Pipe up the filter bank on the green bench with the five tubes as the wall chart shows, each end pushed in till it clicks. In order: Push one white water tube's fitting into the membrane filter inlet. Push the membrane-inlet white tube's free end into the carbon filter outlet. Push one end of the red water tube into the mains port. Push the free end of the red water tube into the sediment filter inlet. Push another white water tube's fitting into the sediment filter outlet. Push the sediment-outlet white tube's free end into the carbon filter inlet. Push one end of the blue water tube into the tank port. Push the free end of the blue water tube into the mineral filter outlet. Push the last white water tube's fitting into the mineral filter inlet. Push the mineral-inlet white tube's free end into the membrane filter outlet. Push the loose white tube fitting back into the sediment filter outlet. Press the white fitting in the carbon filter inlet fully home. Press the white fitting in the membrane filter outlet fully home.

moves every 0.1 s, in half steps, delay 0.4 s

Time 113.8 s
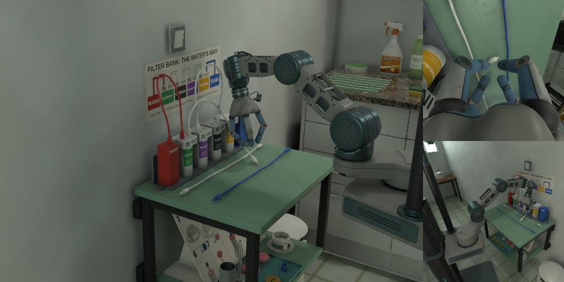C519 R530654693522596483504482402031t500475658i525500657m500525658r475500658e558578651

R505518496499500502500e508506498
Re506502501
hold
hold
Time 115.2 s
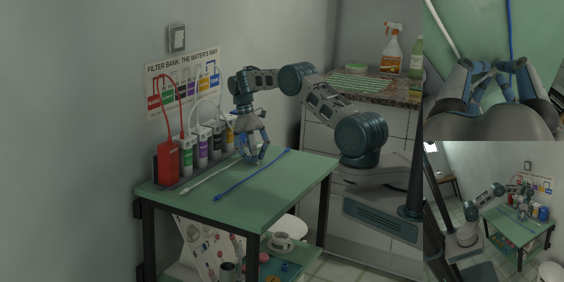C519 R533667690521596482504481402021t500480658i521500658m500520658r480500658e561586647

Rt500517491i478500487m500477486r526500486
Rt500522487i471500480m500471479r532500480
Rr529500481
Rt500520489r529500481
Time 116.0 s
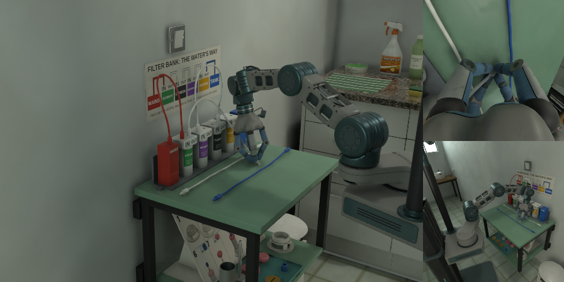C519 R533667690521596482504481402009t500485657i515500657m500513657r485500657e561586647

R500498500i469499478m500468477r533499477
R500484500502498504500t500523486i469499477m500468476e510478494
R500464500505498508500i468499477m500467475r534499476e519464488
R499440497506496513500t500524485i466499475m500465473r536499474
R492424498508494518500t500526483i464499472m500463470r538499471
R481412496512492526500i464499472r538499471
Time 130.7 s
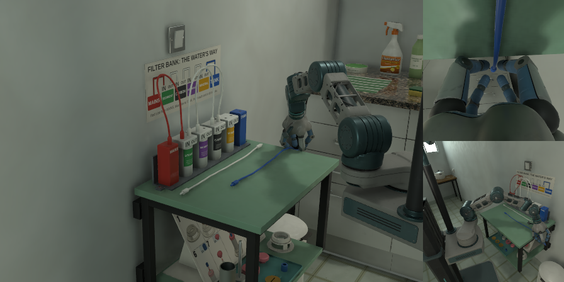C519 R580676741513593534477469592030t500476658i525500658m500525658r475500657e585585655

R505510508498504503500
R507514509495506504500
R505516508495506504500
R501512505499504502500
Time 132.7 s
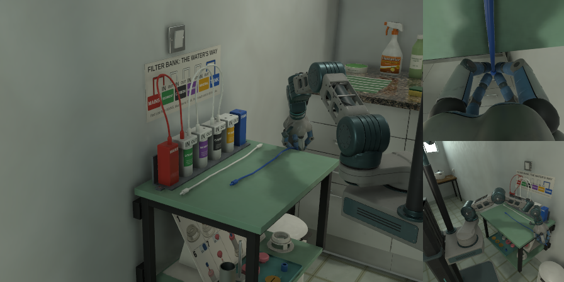C519 R581678743512594532483470594013t500483658i517500658m500515658r483500657e585587658

Rt500528482i461500471m500460469r536500470
Rm500464471r533500473
Rr531500475
Rt500525483
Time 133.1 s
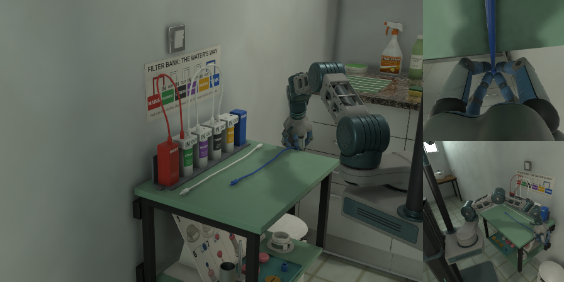C519 R581678743512594532483470594011t500482657i518500657m500513657r488500657e585587658

Rt500525484i464500473m500466472r530500475
Rt500517489i473500481m500476481r521500484
Rt500502497i493500495m500497495r501500497
Rt500492501i508500501m500514501r485500503
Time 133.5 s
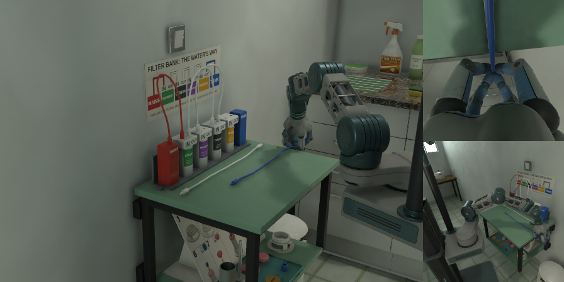C519 R581678743512594532483470594005t500485656i515500656m500508655r492500654e585587658

Rt500490502i510500502m500515503r484500504
Rt500490502i512500502m500513503
Rt500495501i507500501
Rt500499500i502500500
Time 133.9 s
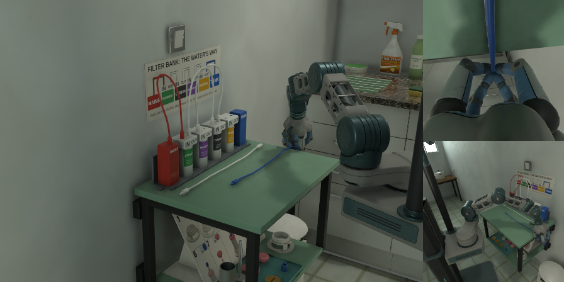C519 R581678743512594532483470594006t500484656i516500656m500510655r491500654e585587658

Rt500501500
Ri499500500
Rt500501500
hold
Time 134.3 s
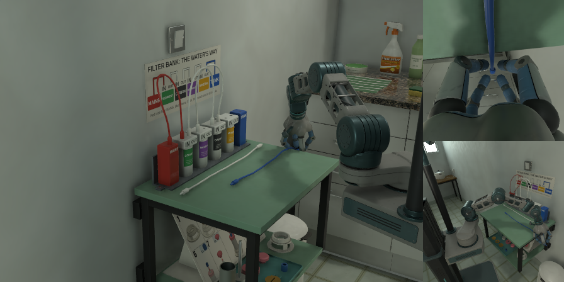C519 R581678743512594532483470594031t500473658i526500657m500524657r476500657e585587658

hold
hold
hold
hold
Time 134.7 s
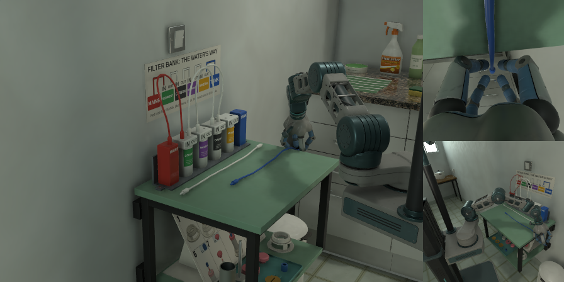C519 R581678743512594532483470594031t500475658i525500657m500525658r475500658e585587658

R504506505504504498500
R508510507506506494500e494516499
R504508505
hold
R502498501
hold
Rt500505500i495500500m500495500r505500500
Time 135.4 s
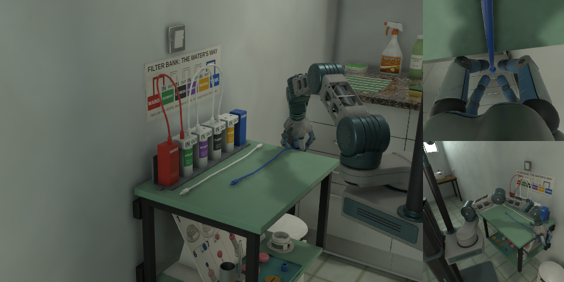C519 R582679744515593534485468594031t500475658i525500657m500525658r475500658e585588658

hold
Rt500505500i495500500m500495500r506500500
Rt500505500i495500500m500494500r506500500
Rt500505500i495500500m500495500r506500500
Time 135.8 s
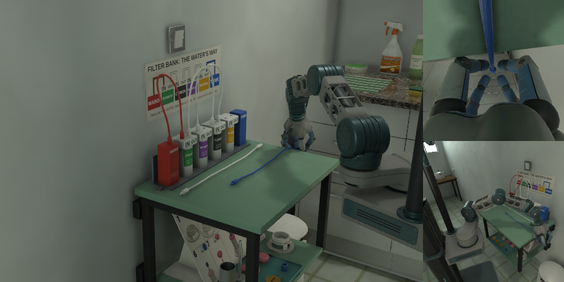C519 R582679744515593534485468593030t500475658i525500657m500525658r475500658e584589658

Rt500500499i500500499m500494500r506500500
Rm500494500r506500500
Rt500499499i501500499m500494499r506500499
Rm500494500r506500500
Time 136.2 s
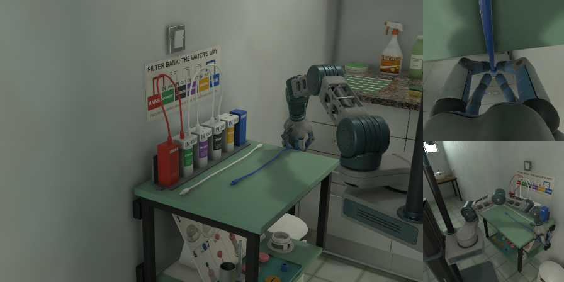C519 R582679744515593534485468593018t500481658i520500658m500518658r482500658e584589658

Rt500505498i491500497m500492496r508500496
Rt500516492i476500487m500477485r522500485
Rt500525485i463500475m500466472r534500472
Rt500520489i470500481m500471478r529500478
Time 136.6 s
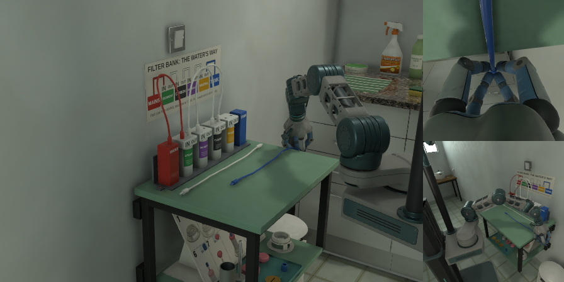C519 R582679744515593534485468593014t500480657i521500657m500513658r488500658e584589658

Rt500516490i473500483m500475481r525500481
Rt500516491
hold
hold
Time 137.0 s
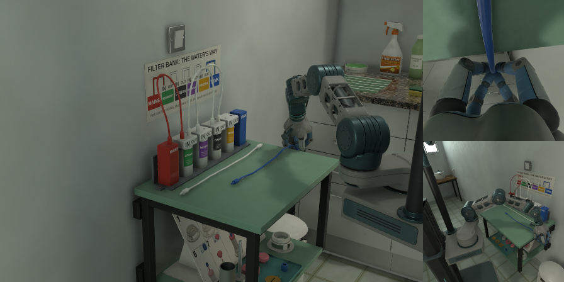C519 R582679744515593534485468593007t500483656i518500656m500509656r492500656e584589658

hold
hold
R500484500500504504500
R499464497499508509500
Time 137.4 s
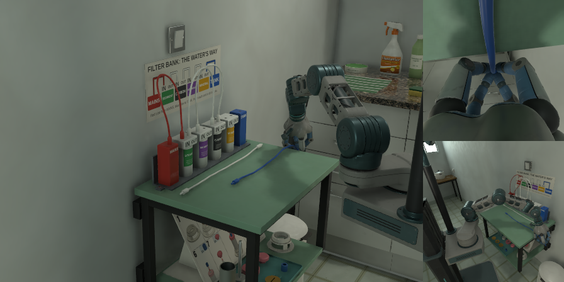C519 R582679744515593534485468593007t500483656i518500656m500509656r491500656e584589658

R496442495496512514500
R489426496493516519500
R475416495491522527500t500518490i469500480m500471479r529500479
R459412490488526532500t500521488i466500477m500468475r532500475
R446416489484528535500t500523486i463500473m500465471r535500471
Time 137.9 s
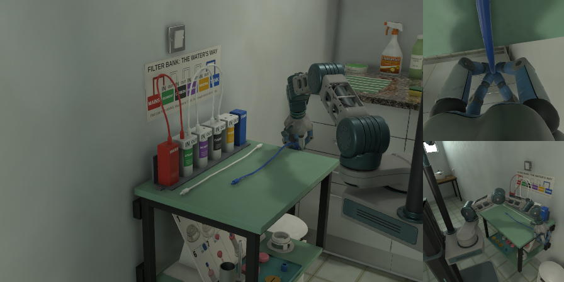C519 R582676744513593534489467594007t500483656i518500656m500509656r491500656e585587657

R438424491484530535500
R436428490482530534500
R435428487481528533500
R437428488479528532500
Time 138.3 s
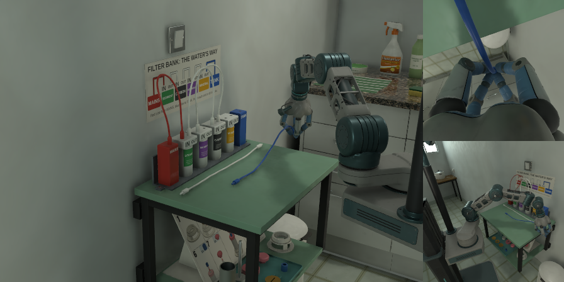C519 R576658742500596527510473596007t500483655i518500656m500509656r492500656e589578656

R436430490476528532500
R434432489474528531500
R434440489473528530500
R429462490475524527500
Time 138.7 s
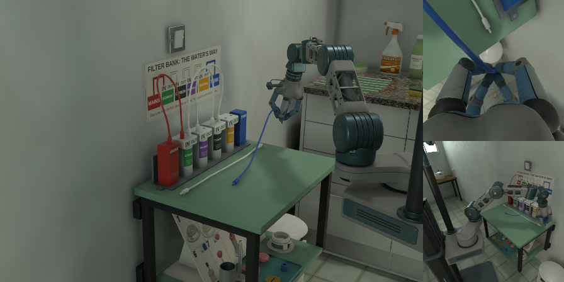C519 R562642740482597518535490593006t500484655i518500656m500509656r492500656e591573659

R427488494480518523500
R438504495485512517500
R454508498491508511500
R477506500494504506500
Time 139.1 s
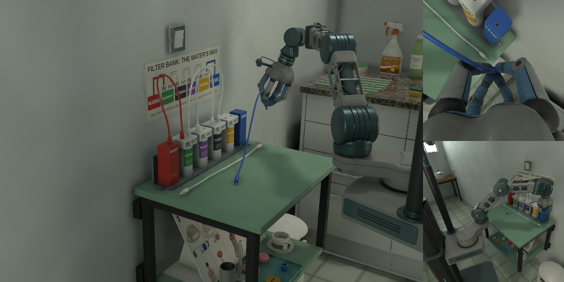C519 R547627737465593507555514583006t500484655i518500656m500509656r492500656e595566670

R493502500498500503500t500519489i469500480m500471478r529500478
Rt500516491i473500483m500475482r525500482
hold
hold
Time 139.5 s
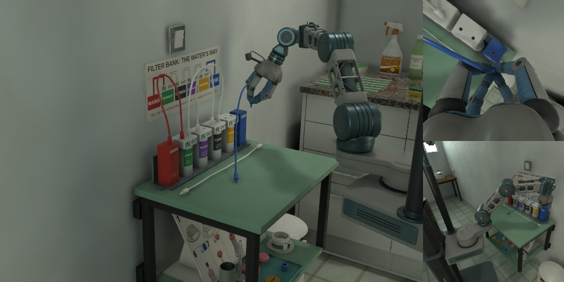C519 R534626736455589502561529574006t500484655i518500656m500509656r492500656e594567677

hold
hold
hold
hold
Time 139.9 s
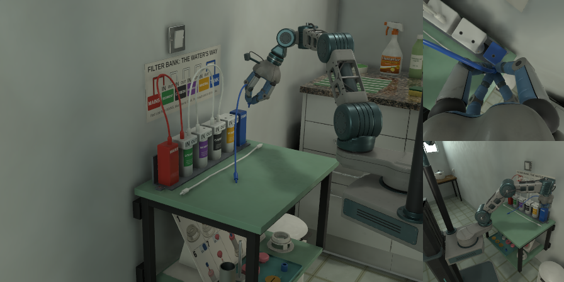C519 R533627736454589501560530574007t500483656i518500656m500509656r491500656e594567678

hold
hold
hold
hold
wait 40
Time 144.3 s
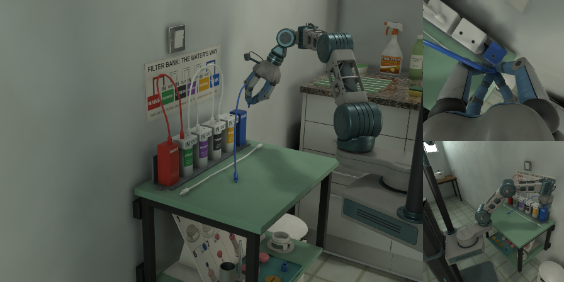C519 R533627736454589501560530574007t500483656i518500656m500509656r491500656e594567678

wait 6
R486500501498500499500
R470502499496500495500
R461506500495500492500
R461506500497500493500
R474510501498500496500
R490514501
R500514500
